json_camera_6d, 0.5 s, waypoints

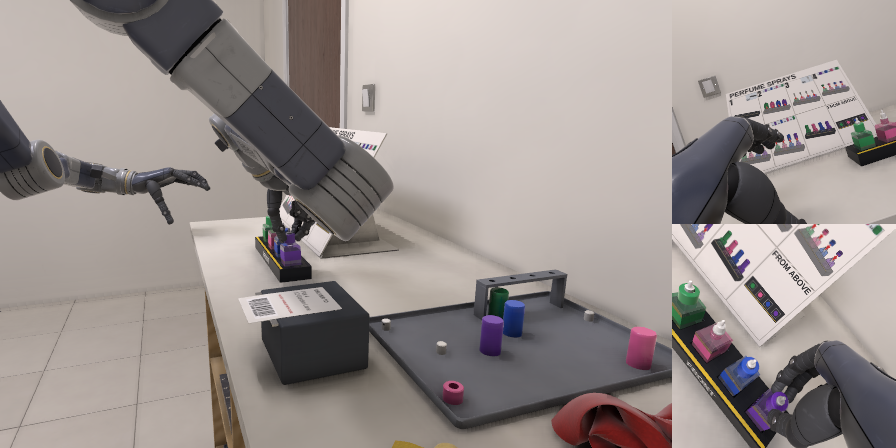R -88 19 877, -3 97 25, 76 -14 63, 14, tips 15 32 124, 24 62 125, 5 60 125, -11 43 56, -22 42 51. L -365 -53 1130, 73 69 1, -68 72 -16, 96, tips 15 12 123, 21 -106 124, 4 -106 125, -13 -107 122, -28 -104 102. Base. Camera 1149, 1 -97 -24
{"right": {"position": [-0.088, 0.019, 0.877], "rotation": [-0.645, -0.206, 0.736, 0.764, -0.138, 0.631], "gripper": 0.014, "thumb": [0.015, 0.032, 0.124], "index": [0.024, 0.062, 0.125], "middle": [0.005, 0.060, 0.125], "ring": [-0.011, 0.043, 0.056], "little": [-0.022, 0.042, 0.051]}, "left": {"position": [-0.365, -0.053, 1.130], "rotation": [0.119, -0.112, -0.987, -0.678, 0.717, -0.163], "gripper": 0.096, "thumb": [0.015, 0.012, 0.123], "index": [0.021, -0.106, 0.124], "middle": [0.004, -0.106, 0.125], "ring": [-0.013, -0.107, 0.122], "little": [-0.028, -0.104, 0.102]}, "base": [0.000, 0.000, 0.000]}

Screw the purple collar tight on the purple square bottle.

{"right": {"position": [-0.089, 0.021, 0.876], "rotation": [-0.178, -0.233, 0.956, 0.984, -0.027, 0.176], "gripper": 0.000, "thumb": [0.017, 0.046, 0.120], "index": [0.022, 0.055, 0.123], "middle": [0.005, 0.054, 0.122], "ring": [-0.011, 0.043, 0.056], "little": [-0.021, 0.041, 0.051]}, "left": {"position": [-0.366, -0.052, 1.130], "rotation": [0.119, -0.112, -0.987, -0.678, 0.717, -0.163], "gripper": 0.096, "thumb": [0.015, 0.012, 0.123], "index": [0.021, -0.106, 0.124], "middle": [0.004, -0.106, 0.125], "ring": [-0.013, -0.107, 0.122], "little": [-0.028, -0.104, 0.102]}, "base": [0.000, 0.000, 0.000]}
